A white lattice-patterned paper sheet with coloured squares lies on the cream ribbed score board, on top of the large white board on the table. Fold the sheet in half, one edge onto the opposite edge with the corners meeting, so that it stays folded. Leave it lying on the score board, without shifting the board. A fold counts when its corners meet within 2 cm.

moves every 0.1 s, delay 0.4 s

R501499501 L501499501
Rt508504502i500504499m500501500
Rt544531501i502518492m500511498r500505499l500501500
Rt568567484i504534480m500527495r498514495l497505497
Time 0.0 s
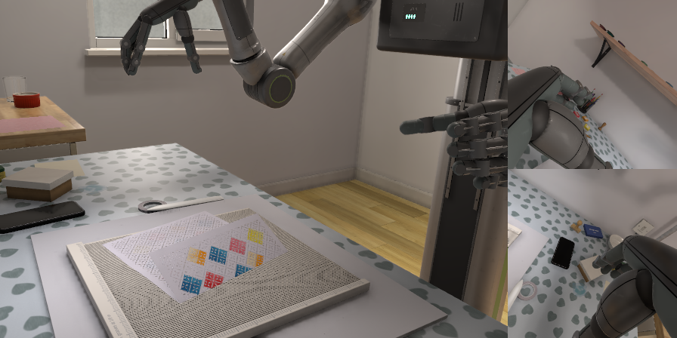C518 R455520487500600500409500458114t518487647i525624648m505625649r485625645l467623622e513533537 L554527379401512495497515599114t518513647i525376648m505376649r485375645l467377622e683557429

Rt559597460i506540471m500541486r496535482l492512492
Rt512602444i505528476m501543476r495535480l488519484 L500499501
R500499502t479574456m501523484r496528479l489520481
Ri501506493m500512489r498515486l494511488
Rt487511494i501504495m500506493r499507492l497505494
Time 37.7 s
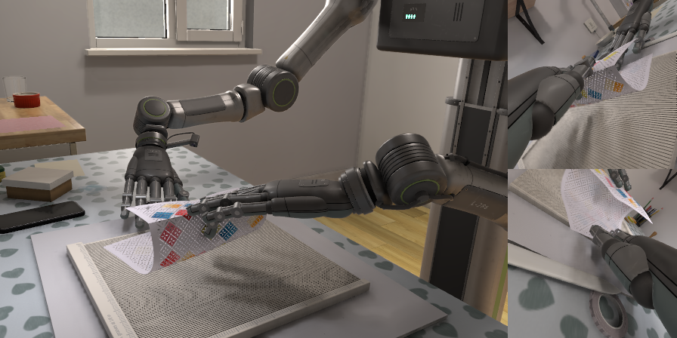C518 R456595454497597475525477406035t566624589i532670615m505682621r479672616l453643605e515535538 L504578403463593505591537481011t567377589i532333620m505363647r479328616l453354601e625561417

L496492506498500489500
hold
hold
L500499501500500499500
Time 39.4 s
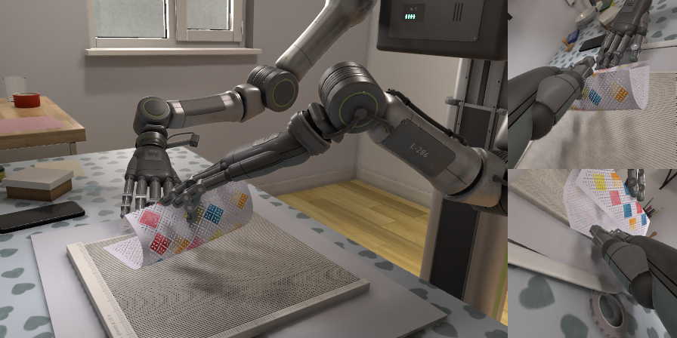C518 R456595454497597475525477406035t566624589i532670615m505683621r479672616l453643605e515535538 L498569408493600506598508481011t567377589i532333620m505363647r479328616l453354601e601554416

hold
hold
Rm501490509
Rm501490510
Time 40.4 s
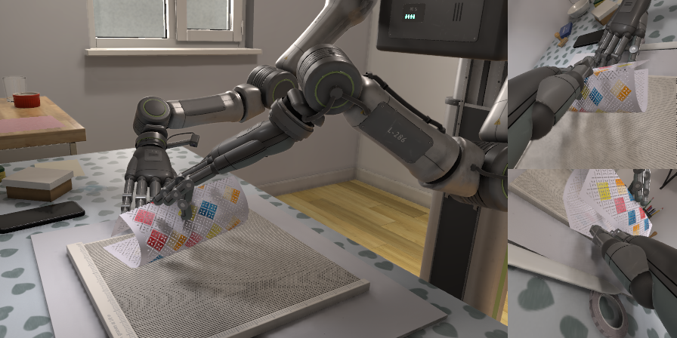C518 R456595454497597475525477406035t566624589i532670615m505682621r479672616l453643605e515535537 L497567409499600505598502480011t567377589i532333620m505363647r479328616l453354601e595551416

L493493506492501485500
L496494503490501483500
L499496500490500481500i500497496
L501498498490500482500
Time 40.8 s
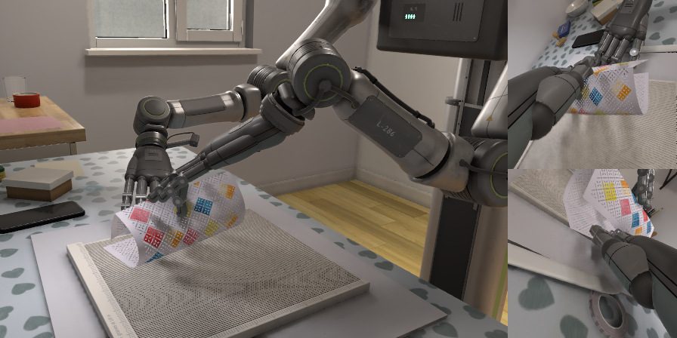C518 R456595454497597475525477406035t566624589i532670615m505682621r479672616l453643605e515535538 L494566411504600504598497481011t567377589i532332619m505363647r479328616l453354601e588549419

R501503502i500501500m500491510 L502500497490499483500
L502502498491500486500
L502504499491499489500
L501504500493500492500
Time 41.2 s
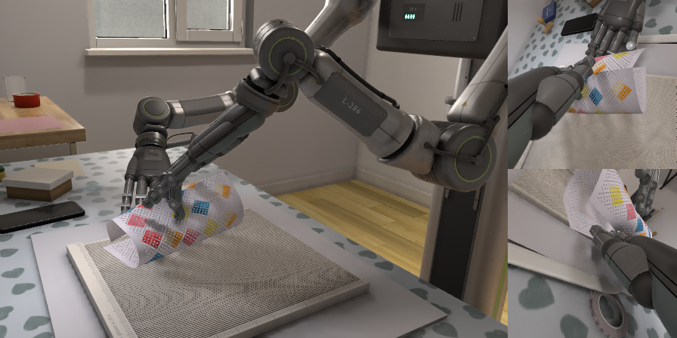C518 R456595454497597475525477406035t566624589i532670615m505682621r479672616l453643605e515535538 L493564411524597494595476482011t567377589i532332619m505363648r479328616l453354601e577543423

Ri500499500
hold
Rm501491510
L501500500
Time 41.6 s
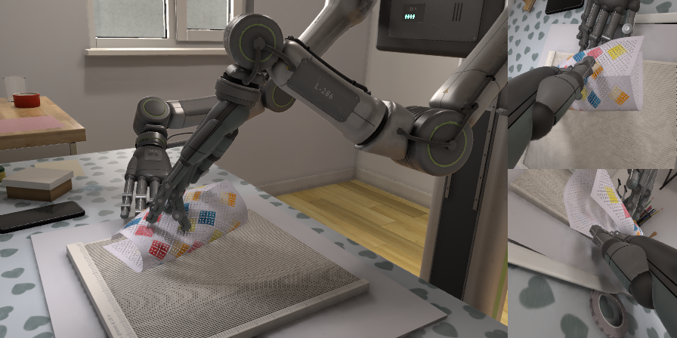C518 R456595454497597475525477406036t566624589i532671615m505683621r479672616l453643605e515536538 L495565410540590484590458486011t567377589i531333620m505363648r479328616l453354601e571539427

Rm501491509
Rm501491509
hold
L501500500
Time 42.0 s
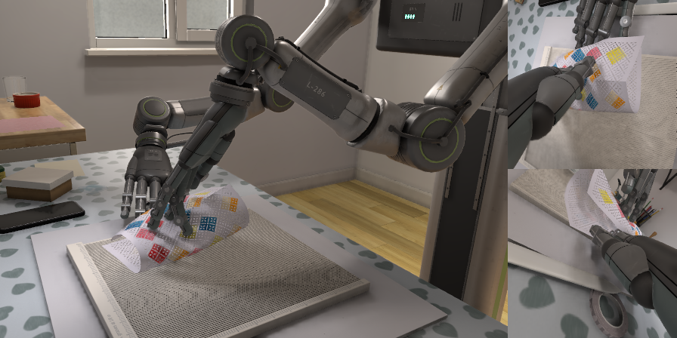C518 R456595454497597475525476406035t566624589i532670615m505683621r479672616l453643605e515536538 L495565410541590482589457487011t567377589i531333620m505363648r479328616l453354601e570539428

L501500499
hold
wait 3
L500503501499499498500
L499506501499499497500
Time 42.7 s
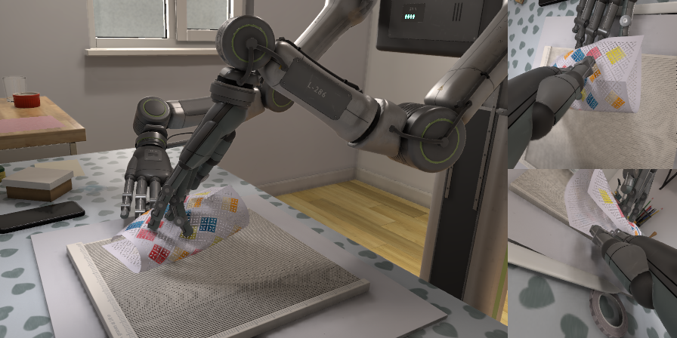C518 R456595454497597475525477406035t566624589i532670615m505683621r479672616l453643605e515536538 L495565410541590482589457486011t567377589i531333620m505363648r479328616l453354601e570539427

L498510502499499496500
L498512502499500496500
L499513502499500496500
L500512501
L500510501
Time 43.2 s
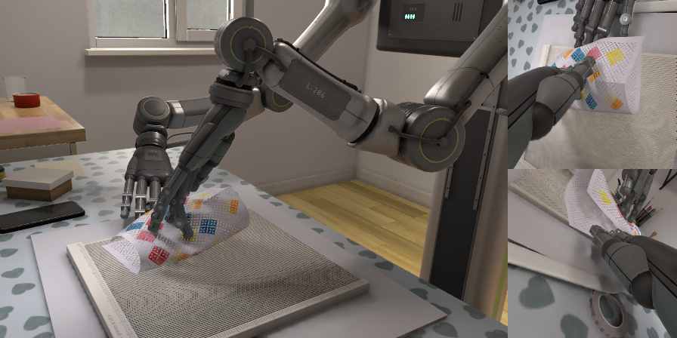C518 R456595454497597475525477406035t566624589i532670615m505683621r479672616l453643605e515536538 L495567410543589482588455487011t567377589i531333620m505363648r479328616l453354601e569538428

L501508501
L501506500m500499500
Rm501491509 Lm500497500
Lm500495500
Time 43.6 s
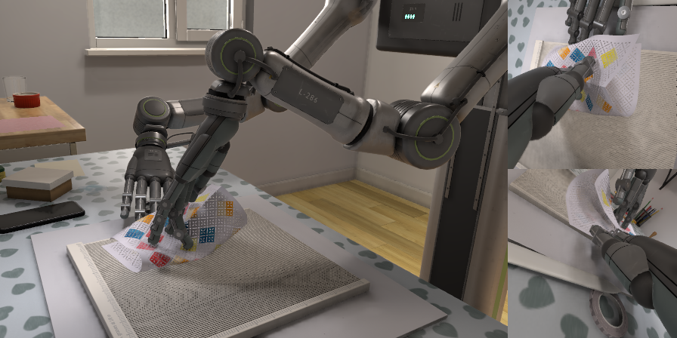C518 R456595454497597475525477406035t566624589i532670615m505683621r479672616l453643605e515536538 L494571410546587482587451488011t567377589i531333620m505363647r479328616l453354601e569538429

Lm501493499
Lm501491498
R501499500500500500500 L500500500500500500500m501489497
Lm500487496
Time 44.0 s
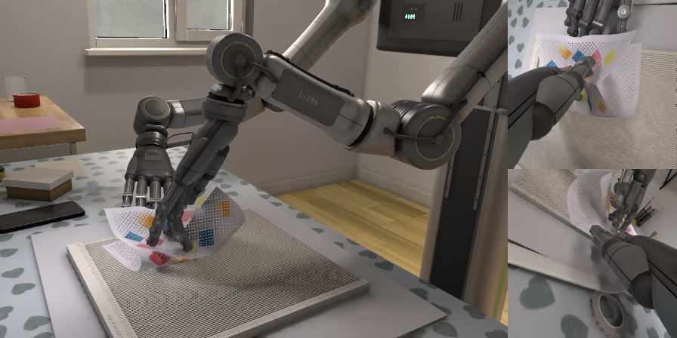C518 R456595454497597475525477406035t566624589i532670615m505683621r479672616l453643605e515535538 L494571410545588481587453488010t567377589i531333620m505366648r479328616l453354601e569539429

Lm500486495
Rm501493506 Lm500494498
R501501501m501495504 Lm501500500
Rm501495504 Lm501503501
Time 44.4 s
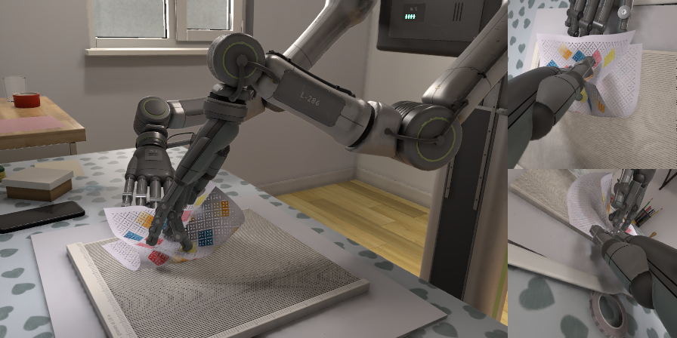C518 R456594454497596474524475406034t566624589i532670615m505680624r479672616l453643605e515536538 L493571410543588481588454488012t567377589i531333620m505362648r479328616l453354601e570539429

Rm501497503
Rm501497503
Rm501498503
R501500501
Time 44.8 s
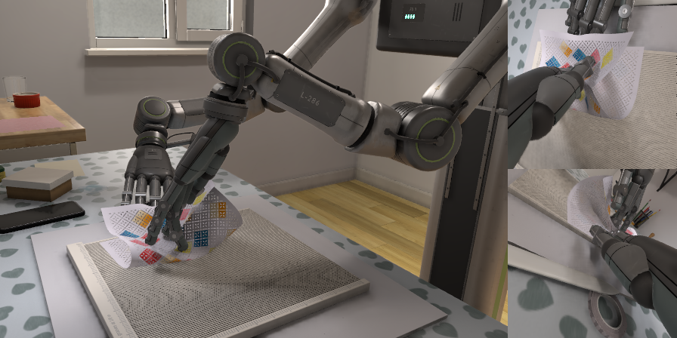C518 R456594454497596474524475406033t566624589i532670615m505679624r479672616l453643605e515536538 L493571410543588481588454488012t567377589i531333620m504361647r479328616l453354601e569539430

R501495501
R501490503502501500500m501498502
R499489510502503500500m501499501
R497489519501505500500m500501499
R491489527500505500500m500504496
R487486529m499504496
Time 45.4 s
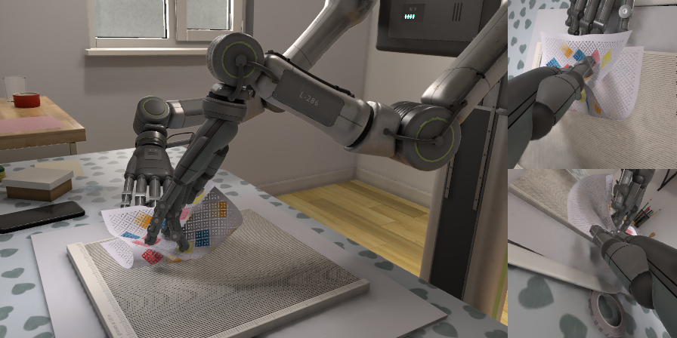C518 R456593454497597475524476406033t566624589i532670615m506678626r479672616l453643605e515536538 L493571410544588481588454488011t567377589i531333620m504362647r479328616l453354601e569539430

R486482525
R489476517
R494472507
R499471500
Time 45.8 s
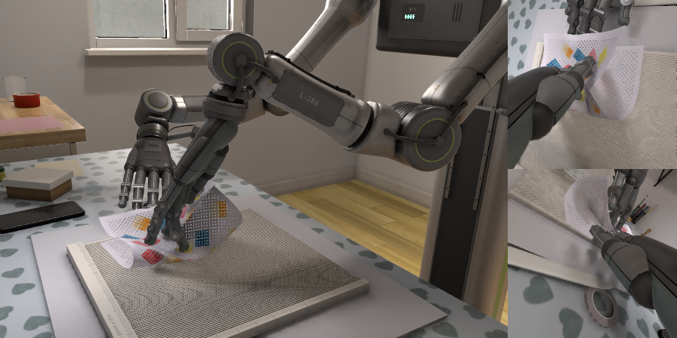C518 R454590460496597476520477405034t566624589i532670615m506680624r479672616l453643605e516539545 L493571410543588481588454488011t567377589i531333620m504362647r479328616l453354601e569539430

R501479498
hold
hold
hold
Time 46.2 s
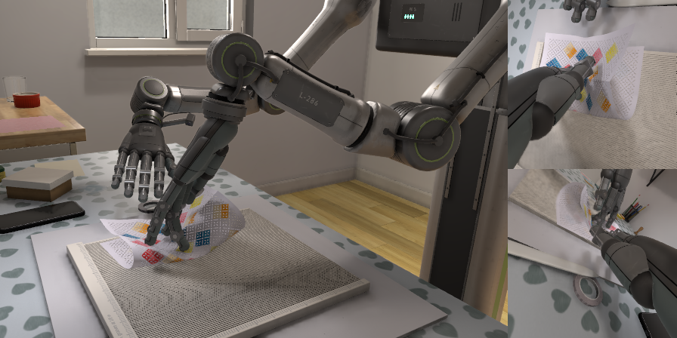C518 R450582465496597475519476405035t566624589i532670615m505682622r479672616l453643605e514538548 L493571410544588481588454488011t567377589i531333620m504363647r479328616l453354601e569539430

R502499499
R504502494500498500500
R507505487500496501500
R509510482500495502500
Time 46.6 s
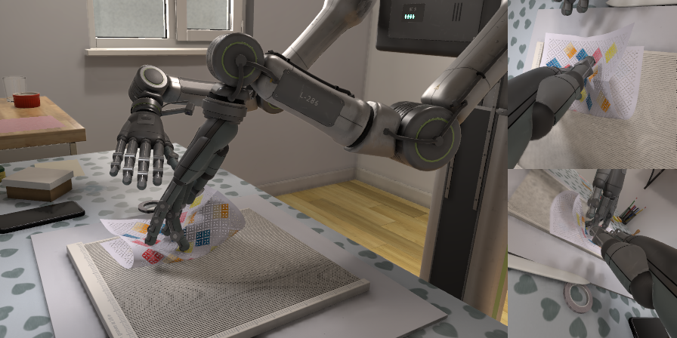C518 R450579465496597475519477405035t566624589i532670615m505682622r479672616l453643605e513538548 L493571410544588481588454488011t567377589i531333620m504363647r479328616l453354601e569539430

R510515479499494504500
R510518480499495505500
R508520483499496506500
R506520488
R504519492
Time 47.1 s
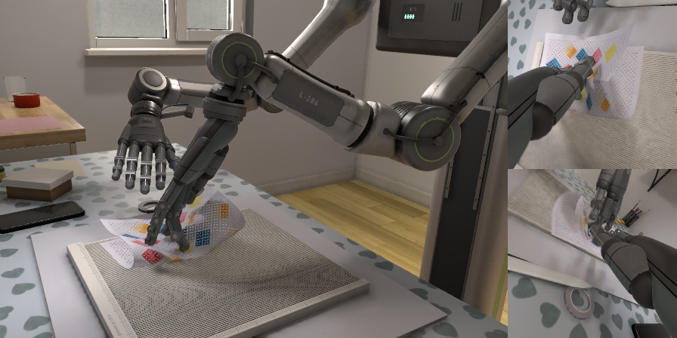C518 R452581461496597475523477406035t566624589i532670615m505682622r479672616l453643605e514537543 L493571410544588481588454488011t567377589i531333620m504363647r479328616l453354601e569539430

R501516495
R500514497
R500511498
R500508499
